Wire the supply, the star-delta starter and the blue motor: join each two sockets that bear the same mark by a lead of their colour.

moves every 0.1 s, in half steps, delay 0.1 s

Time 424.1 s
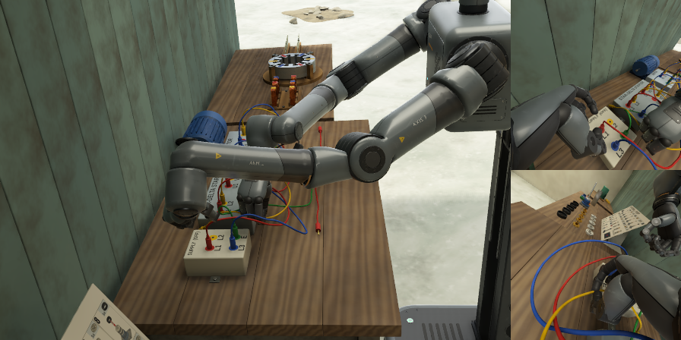C528 R485685534499600497464497407000t517539607i524549608m506545563r486543556e549634627 L455659506541577550586487450014t518475607i526433609m506456575r487460566e539627496

R500472502e489484507
R500464500
R498456500
R498448500500498498500
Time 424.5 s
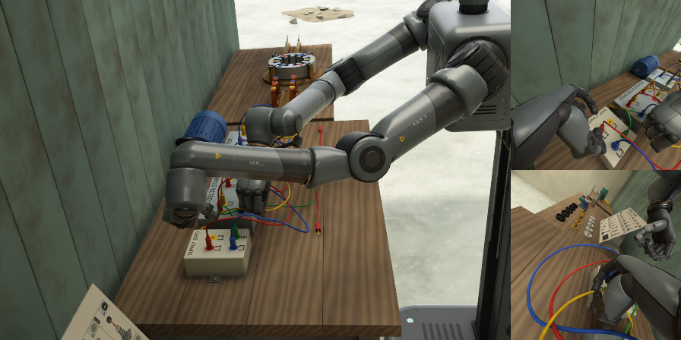C528 R485679534499600497464497407000t517539607i524549608m506545563r486543556e548632628 L455659506541577550586487450014t518475607i526433609m506456575r487460566e539627496

R494444501496498499500
R492444502490500500500
R490444502482500502500t502509496
R490444502476500503500
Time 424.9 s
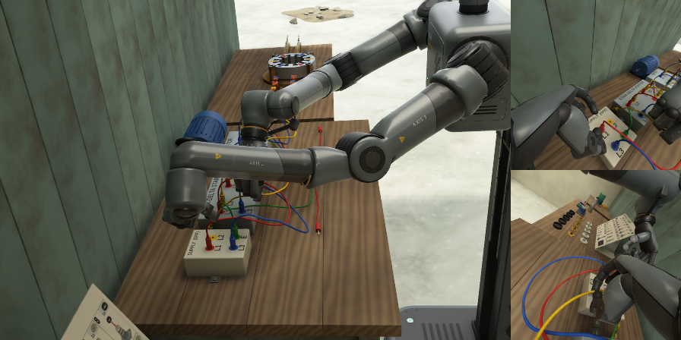C528 R484667534500600493465493407000t517539607i524549608m506545563r486543556e546628630 L455659506541577550586487450014t518475607i526433609m506456575r487460566e539627496

R491446504474500502500
R490446502472500502500
R488446503470500503500e502504526
R488446503470500503500e502502526
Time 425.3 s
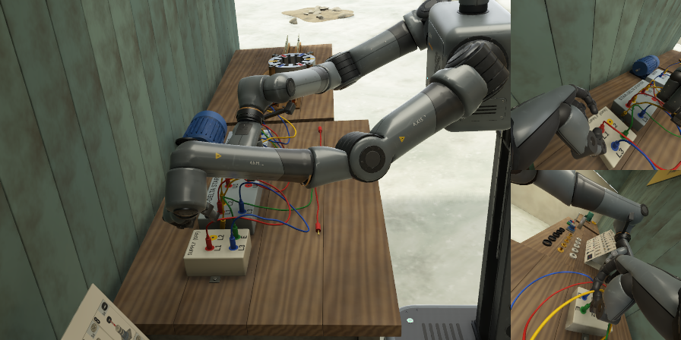C528 R481655534497596474465474410000t517540607i524549608m506545563r486543556e547630635 L455659506541577550586487450014t518475607i526433609m506456575r487460566e539627496

R490448502470500503500e505508519
R490454502470500503500
R492462502474500502500
R493472504478500501500
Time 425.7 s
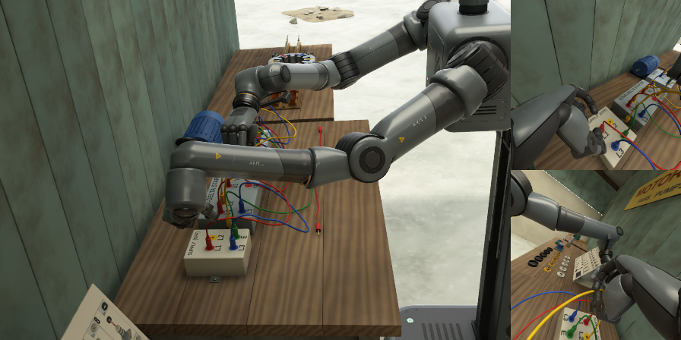C528 R479643533495588452466454418000t517540607i524549608m506545563r486543556e548632639 L455659506541577550586487450014t518475607i526433609m506456575r487460566e539627496

R494478501482500502500
R496486501490500500500
R498492500494500501500
hold
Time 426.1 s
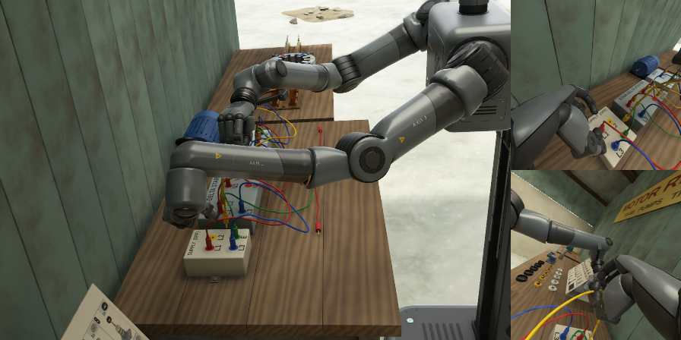C528 R477638533494581441467443425000t517540607i524549608m506545563r486543556e549634640 L455659506541577550586487450014t518475607i526433609m506456575r487460566e539627496

R502500500
hold
hold
hold
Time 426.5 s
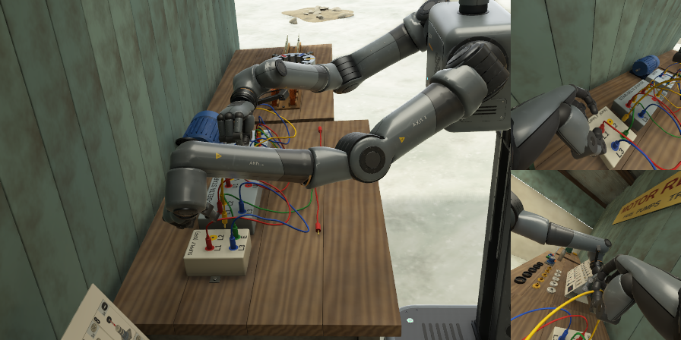C528 R477638533494580440467442426000t517540607i524549608m506545563r486543556e549634640 L455659506541577550586487450014t518475607i526433609m506456575r487460566e539627496

hold
hold
hold
hold
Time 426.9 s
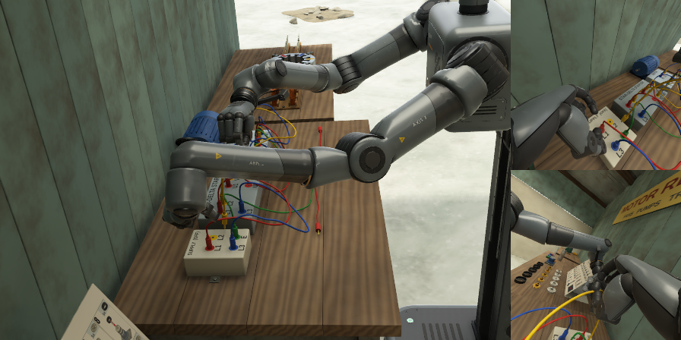C528 R477638533494580440467442426000t517540607i524549608m506545563r486543556e549634640 L455659506541577550586487450014t518475607i526433609m506456575r487460566e539627496

R500498500
Re496506501 L500498500e500508498
Re494512501 Le500516498
R500498500e494516501 L500498500e498522499
Re494516499 L500496500e498524499
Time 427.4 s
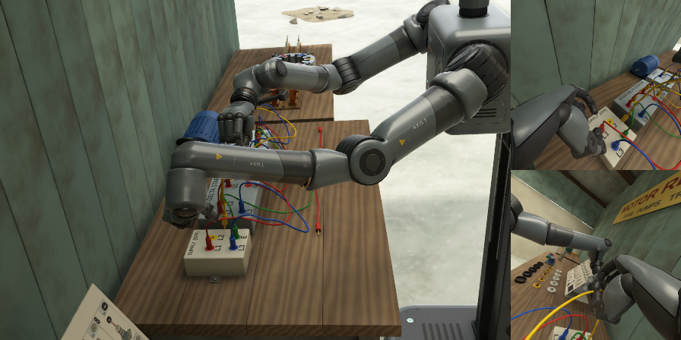C528 R477638533494580441467442425000t517540607i524549608m506545563r486543556e549636640 L455659506541577549586487450014t518475607i526433609m506456575r487460566e539629495

Re492520500 Le498526499
Re492520500 Le495526497
Re492522500 Le495526497
Re492522500 Le496524499
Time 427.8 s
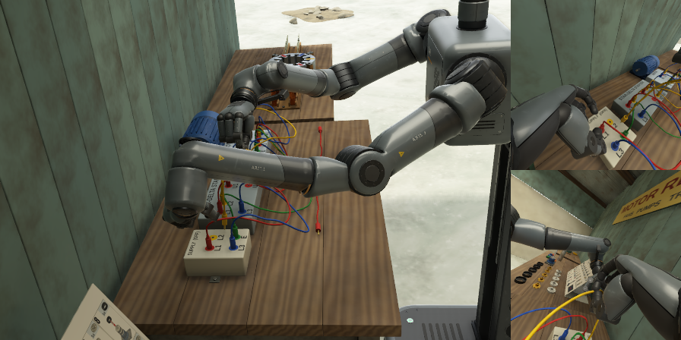C528 R477638533494580441467442425000t517540607i524549608m506545563r486543556e547640640 L455659506541577550586487450014t518475607i526433609m506456575r487460566e539635495

Re492518500 L500500502e496522499
Re494516499 Le496520499
R502500501e494516499 Le496516499
Re496512499 L500500500e496512499
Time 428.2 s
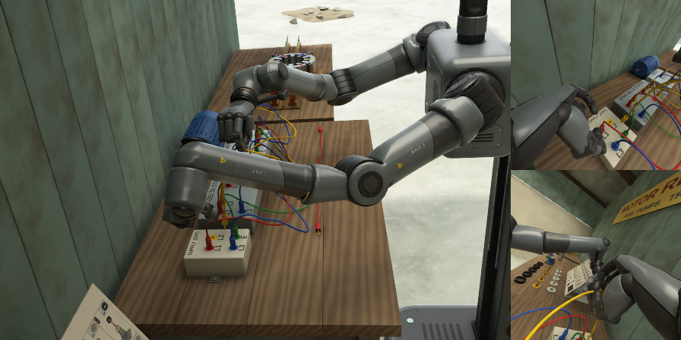C528 R477638533494580441467442425000t517540607i524549608m506545563r486543556e546644640 L455659506541577549586487450014t518475607i526433609m506456575r487460566e538640495

Le498508500
hold
hold
hold
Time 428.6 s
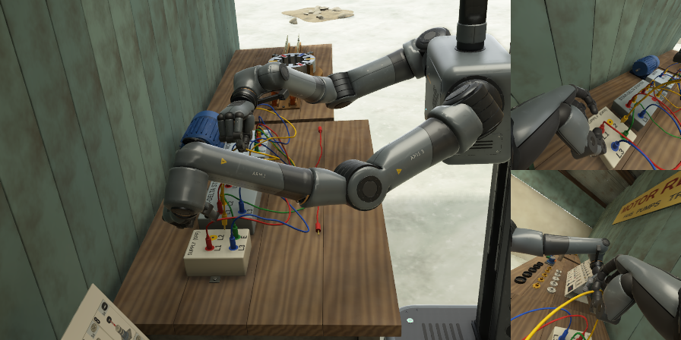C528 R477638533494580441467442426000t517540607i524549608m506545563r486543556e545646640 L455659506541577549586487450014t518475607i526433609m506456575r487460566e537642495

hold
R497500497496500501500
R495500495492500500500
R490500492486500501500
R485498489478500503500e504514493
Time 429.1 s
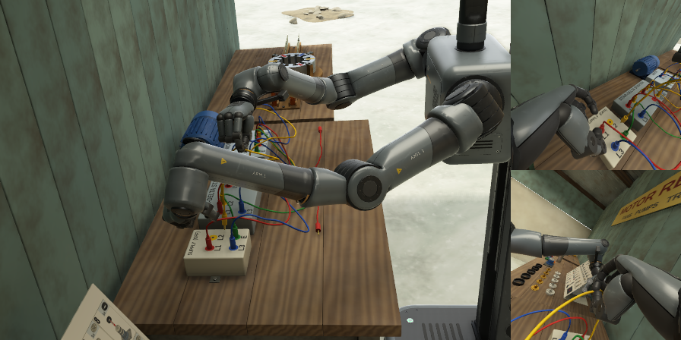C528 R477638533494578438467440427000t517540607i524549608m506545563r486543556e545647639 L455659506541577549586487450014t518475607i526433609m506456575r487460566e537642495

R482496486474500502500e501506496
R482496486474500502500e501504494
R484496485476500503500e501506487
R485498487478500503500e506512480
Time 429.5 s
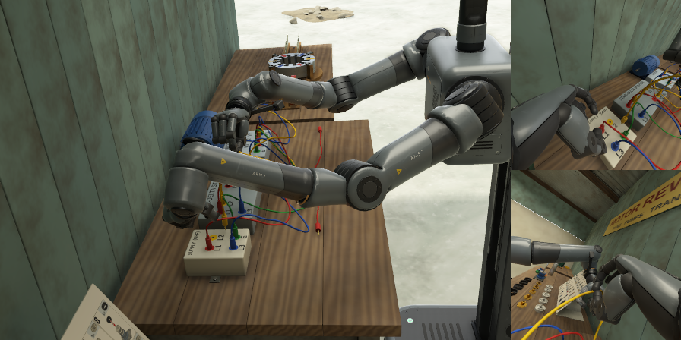C528 R473637529492566425468427439000t517540607i524549608m506545563r486543556e546649637 L455659506541577549586487450014t518475607i526433609m506456575r487460566e537642495

R489498490482500502500e507516478
R494500493488500501500e505512485
Re503506493
hold
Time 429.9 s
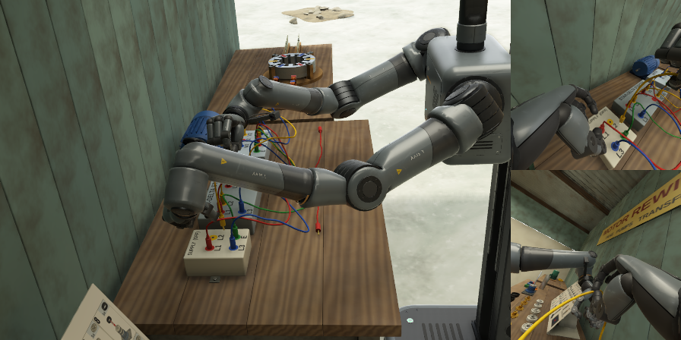C528 R470636527491555417470419449000t517540607i524549608m506545563r486543556e547651633 L455659506541577549586487450014t518475607i526433609m506456575r487460566e537642495

R500500500
hold
hold
hold
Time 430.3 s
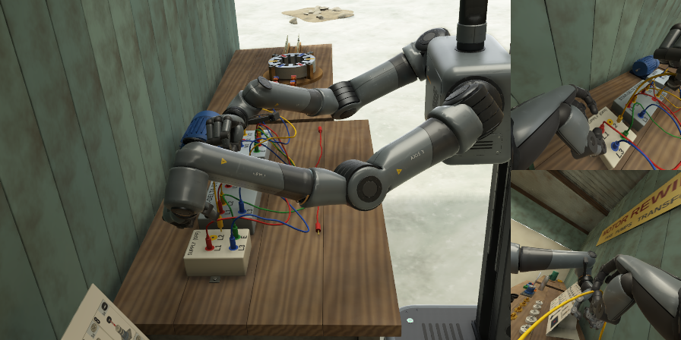C528 R470636526491555417469419450000t517540607i524549608m506545563r486543556e547651633 L455659506541577549586487450014t518475607i526433609m506456575r487460566e537642495

hold
hold
hold
hold
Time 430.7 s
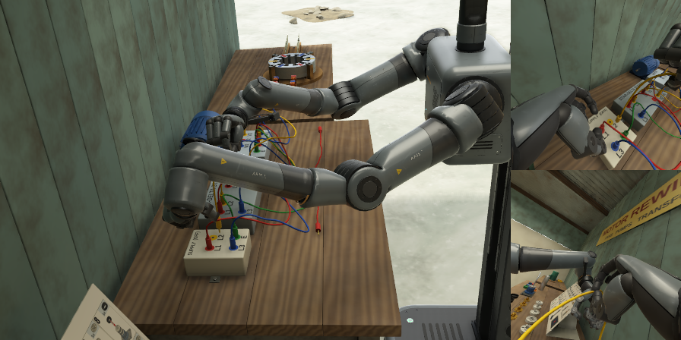C528 R470636526491555417469419450000t517540607i524549608m506545563r486543556e547651633 L455659506541577549586487450014t518475607i526433609m506456575r487460566e537642495

hold
hold
hold
hold
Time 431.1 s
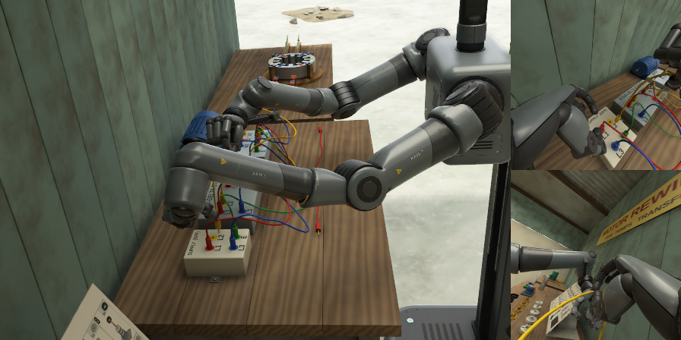C528 R470636526491555417469419450000t517540607i524549608m506545563r486543556e547651633 L455659506541577549586487450014t518475607i526433609m506456575r487460566e537642495

hold
R498498499506500501500 L499502504
R495498497512500499500 L496506509
R493496496520500497500 L492514518500502500500
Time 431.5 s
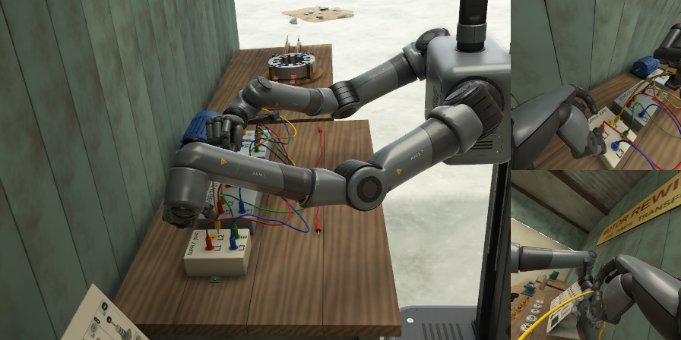C528 R470636526491556418470420448000t517540607i524549608m506545563r486543556e546650633 L455659506541577550586487450014t518475607i526433609m506456575r487460566e537642495

R490496494528500498500 L488520527500504498500
R488496494532500497500 L485522532500504498500
R488496494532502497500 L485524534500504500500
R491496496524502498500 L487524534500504502500
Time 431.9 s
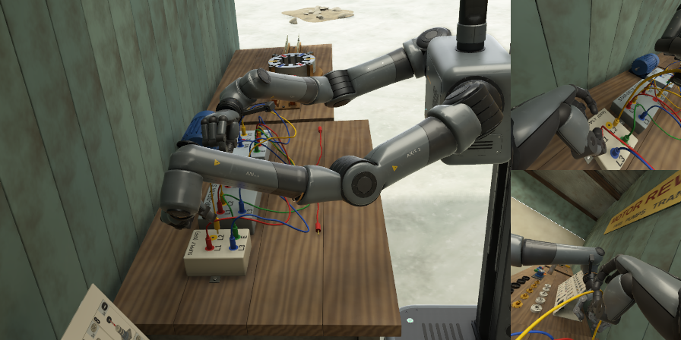C528 R468636526493571430468432434000t517540607i524549608m506545563r486543556e542640632 L453663511543576549584486448014t518475607i526433609m506456575r487460566e535641498

R493498497516500498500 L490524535500504500500
L495520538500504500500
R500498500502500501500 L500516537500504500500
L507510529
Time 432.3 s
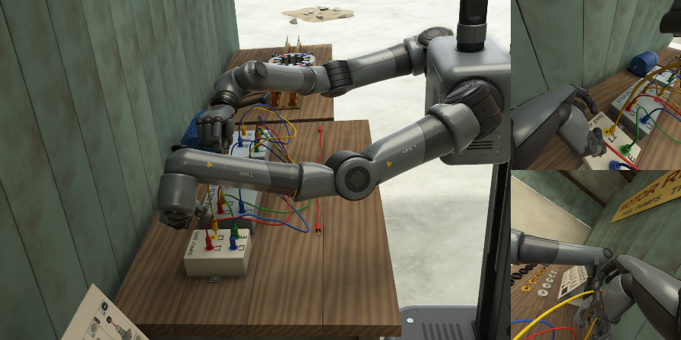C528 R466636525494580440467442426000t517540607i524549608m506545563r486543556e541633629 L451668519544576547583486445014t518475607i526433609m506456575r487460566e534641502

L513504522
L517502519
L518500514
L513500511
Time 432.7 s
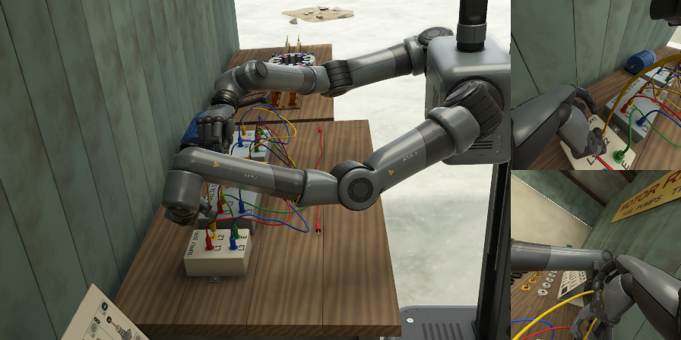C528 R466636525493580441467442425000t517540607i524549608m506545563r486543556e541633629 L453670525544576547582486445014t518475607i526433609m506456575r487460566e536648503

L508500508
hold
hold
hold
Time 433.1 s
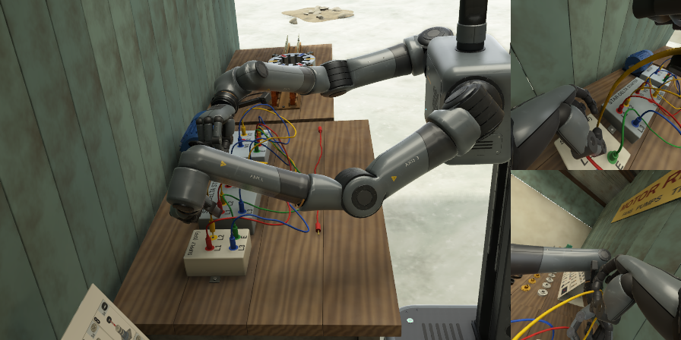C528 R466636525493580441467442426000t517540607i524549608m506545563r486543556e541633629 L455670526544576547582486445014t518475607i526433609m506456575r487460566e538651503

hold
hold
hold
R501500504 L500502502t500498500i500502500
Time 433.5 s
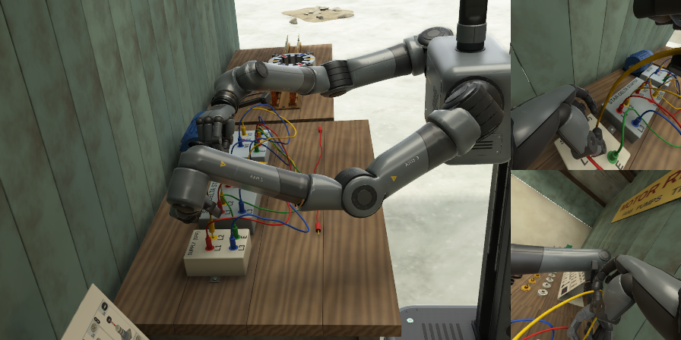C528 R466636525493580441467442426000t517540607i524549608m506545563r486543556e541633629 L455670526544576547582486445014t518475607i526433609m506456575r487460566e538651503

R500500508 L502508501i500502499
R498500511 L502516501t500490497i499509496m500500498r500500498
R498500509 L502520501t500499500i500501500m500501500r500500501
R499500506 L502524501t501493498i500507498m500500499r500500499
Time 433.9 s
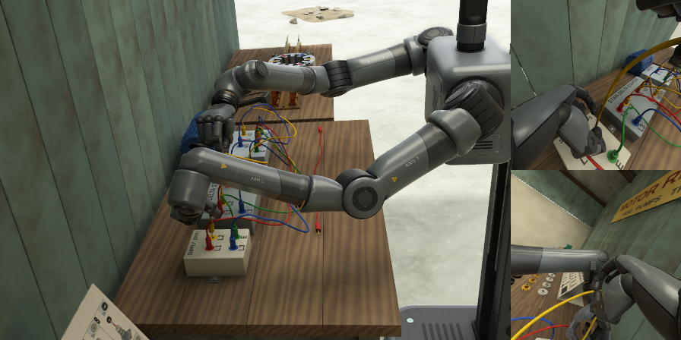C528 R466636527493580441467442426000t517540607i524549608m506545563r486543556e541633630 L455672527544576547582486445009t518472607i526436607m506456574r487460566e538652503

R501500504 L503524503t500503502i500497503m500500501r500500501
L505524503
R500498502 L504522501500502502500
L502518501
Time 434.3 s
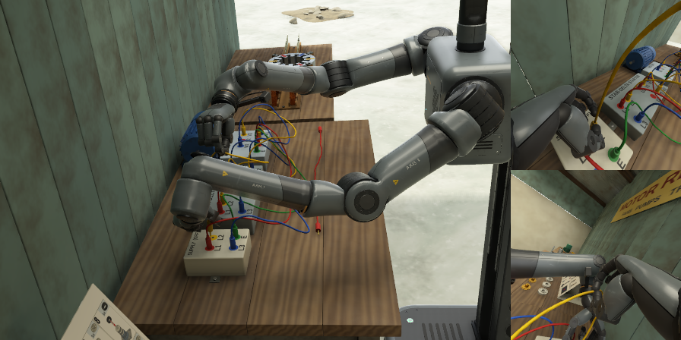C528 R466636528493580441467442426000t517540607i524549608m506545563r486543556e541634631 L456677527544576547582486445008t518471608i525437609m506456574r487460566e540655503

L500510502500500500500
hold
L500502500t499500500
hold
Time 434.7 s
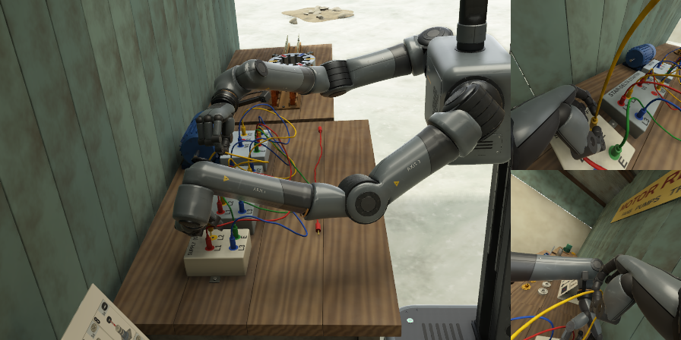C528 R466636528493580441467442426000t517540607i524549608m506545563r486543556e541633631 L456679527544577547582487444009t518472608i526436609m506456575r487460566e540656504

hold
hold
hold
Lt500500499
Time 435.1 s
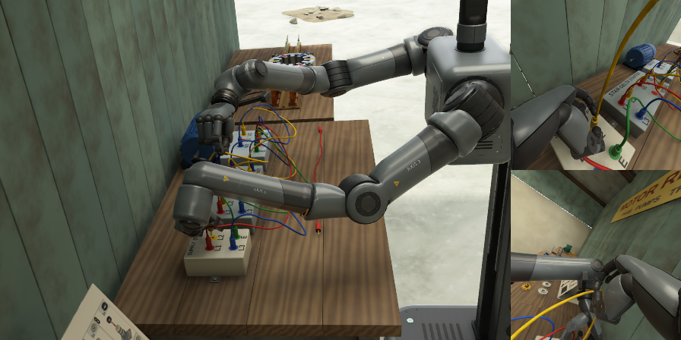C528 R466636528493580441467442426000t517540607i524549608m506545563r486543556e541633631 L456680527544577547582486444009t517472608i526436609m506456575r487460566e540656504

hold
hold
hold
hold
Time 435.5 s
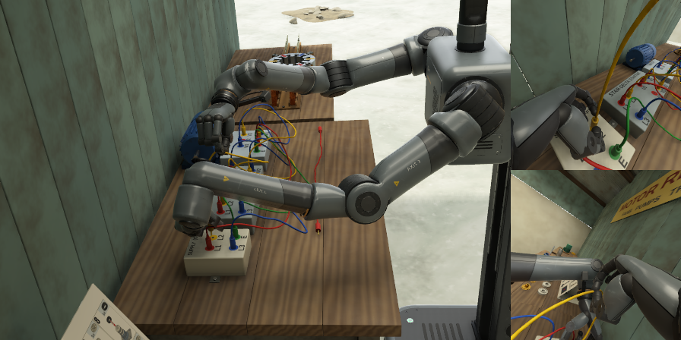C528 R466636528493580441467442426000t517540607i524549608m506545563r486543556e541633631 L456680527544577547582486444010t517472607i526436609m506456575r487460566e540656504

Lt500499500
hold
hold
L498500499t500499501
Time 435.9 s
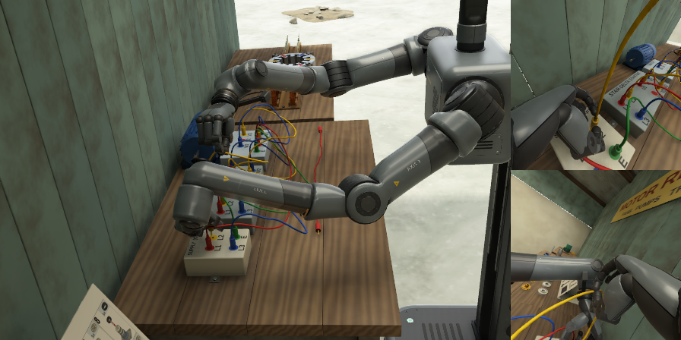C528 R466636528493580441467442426000t517540607i524549608m506545563r486543556e541633631 L456680527544577547582486444009t517472607i526436609m506456575r487460566e540656504

L497500497
hold
hold
hold
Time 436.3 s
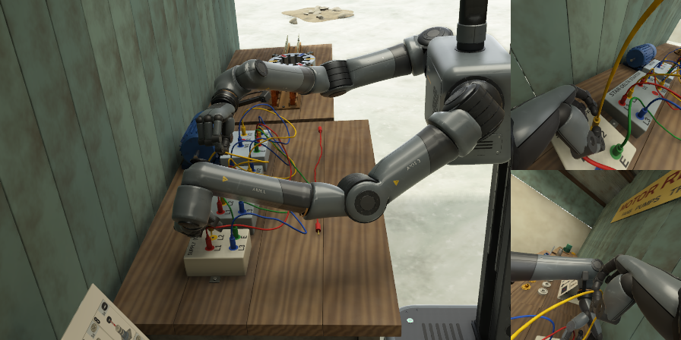C528 R466636528493580441467442426000t517540607i524549608m506545563r486543556e541633631 L456679527544577547582487444009t517471608i526436609m506456575r487460566e540655503

Lt500498500i499503500
Lt500496500i499505500
Li499506500
Li499506500
Lt500497499i500506499
Lt500501499i500501499
